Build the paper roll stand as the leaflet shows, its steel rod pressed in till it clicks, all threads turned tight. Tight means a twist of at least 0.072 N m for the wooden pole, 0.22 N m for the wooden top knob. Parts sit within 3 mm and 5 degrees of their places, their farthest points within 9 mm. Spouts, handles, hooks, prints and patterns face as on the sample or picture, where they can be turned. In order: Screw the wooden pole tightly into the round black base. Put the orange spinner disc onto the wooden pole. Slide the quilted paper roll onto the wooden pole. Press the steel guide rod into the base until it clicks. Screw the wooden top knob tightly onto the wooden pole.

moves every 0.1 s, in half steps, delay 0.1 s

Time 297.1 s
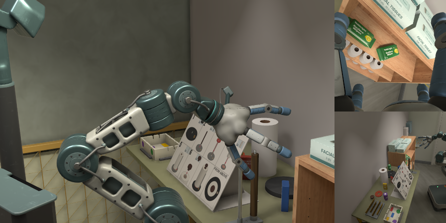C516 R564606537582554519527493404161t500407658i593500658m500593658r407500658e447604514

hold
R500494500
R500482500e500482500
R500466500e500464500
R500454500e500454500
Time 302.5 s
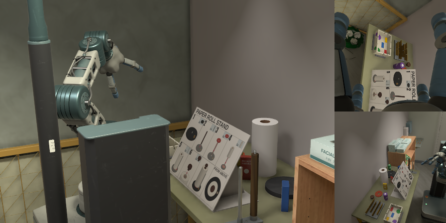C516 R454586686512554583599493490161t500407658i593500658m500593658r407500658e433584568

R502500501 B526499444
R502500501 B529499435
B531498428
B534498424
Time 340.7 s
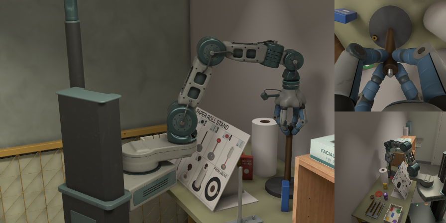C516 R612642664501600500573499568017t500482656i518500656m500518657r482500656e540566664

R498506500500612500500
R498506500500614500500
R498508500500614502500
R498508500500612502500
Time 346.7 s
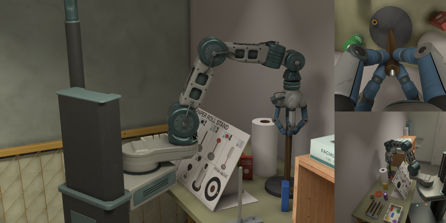C516 R612642664500600500520500598017t500485656i519500656m500520658r484500655e540566661

R498508498500592498500i460501470m501456467r536501473
R498508498500592500500i460501470m501456467r536501473
R500508498500584502500i460501470m501456467r536501473
R500508500498570502500t500524485i460501470m501456467r536502473
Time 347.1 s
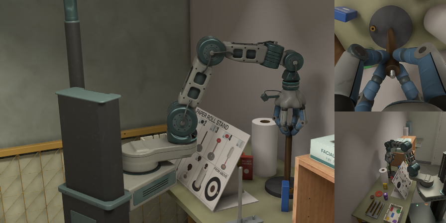C516 R612642664501600501574499568017t500485655i519500656m500521658r484500655e540566663

R500508500498552500500i460502470m501456466r536502473
R500506502498536500500i460502470m501456466r536502473
R500506500500526502500i460502470m501456466r536502473
R500506500500516502500i460502470m501456466r536502473
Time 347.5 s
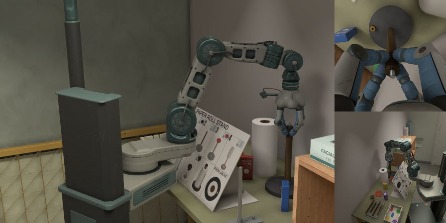C516 R612642664501600500591499541017t500485656i519500656m500520658r484500655e540566665

Ri460502469m501456466r536502473
R500506500498506500500i460502469m501456466r536502473
Ri460502469m501456466r536502473
Ri460502469m501456465r536503473
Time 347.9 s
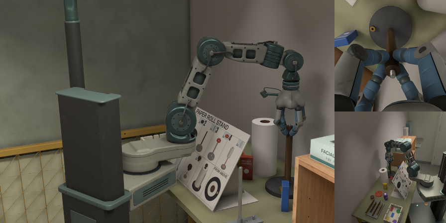C516 R612642664501600500593499537017t500485656i519500656m500520658r484500655e540566665

Rt500516491i472502482m501468480r525502484
R500504500t500504498i493501497m500492497r506501497
R500502500t500498500i502500500m500502500r498500500
Rt500496500i503500500m500503500r496500500
R500500500500506500500t500492500i506500500m500506499r493500500
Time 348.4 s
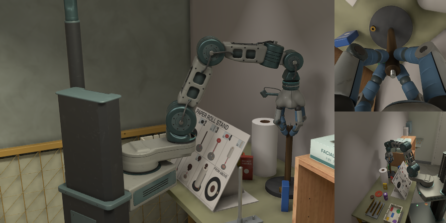C516 R612642664501600500593499536022t500482656i522500657m500524658r482500656e540566665

R500492500500518500500t500477501i520500500m500518499r479500501
R498480500500534500500t500470501i531500500m500528499r469500501
R498464502500552500500t500465501i537500500m500534499r463500501
R499456506500566500500t500464501i538500500m500537500r461500501
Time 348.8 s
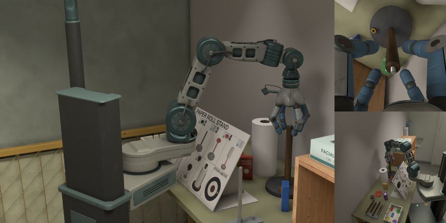C516 R611639664501600500598499519069t500456657i545500657m500544658r458500657e539566665

R496460517502576500500t500464500i536500500m500536500r462500500
R489470533502580500500i523500500
R483484552500584500500i512500499
R481496564500586500500
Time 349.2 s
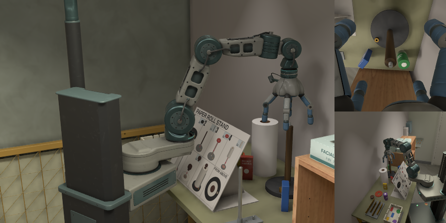C516 R610632669501600500593499463147t500416658i583500658m500582658r418500658e537566668

R479502571502584500500
R479504569502584500500
R477504569502584500500m500501500
R477504571502586500500
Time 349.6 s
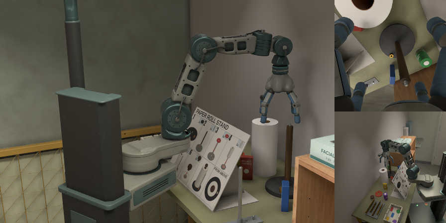C516 R605632685501600500546499411151t500415657i585500657m500585658r415500657e532566678

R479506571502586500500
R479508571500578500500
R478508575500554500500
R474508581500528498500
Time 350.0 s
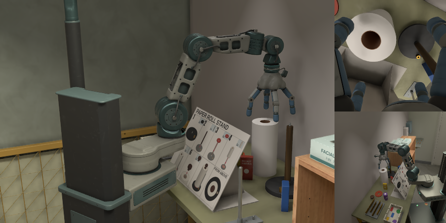C516 R600634701501600499493500400152t500415657i585500657m500586658r415500657e529566686

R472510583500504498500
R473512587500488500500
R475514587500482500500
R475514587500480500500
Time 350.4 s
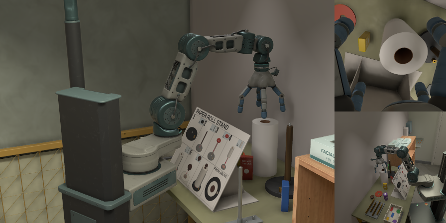C516 R595636717501600499494499400152t500415657i585500657m500586658r415500657e526567692

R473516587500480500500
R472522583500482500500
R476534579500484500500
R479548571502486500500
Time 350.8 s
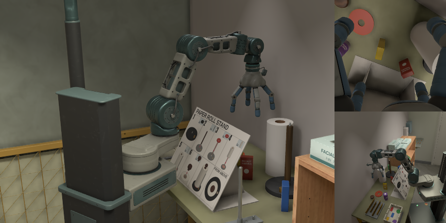C516 R589641737502600499510499400152t500415657i585500657m500586658r415500657e525570702

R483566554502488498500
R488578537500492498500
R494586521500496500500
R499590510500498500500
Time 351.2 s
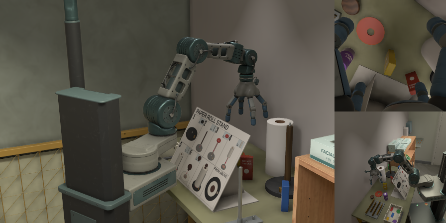C516 R586655746502600499516498401152t500415657i585500657m500586658r415500657e526572707

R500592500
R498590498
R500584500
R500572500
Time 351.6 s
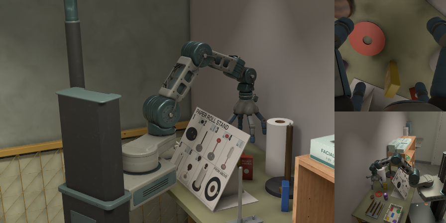C516 R586677747502600498516498401152t500415657i585500657m500586658r415500657e531578712

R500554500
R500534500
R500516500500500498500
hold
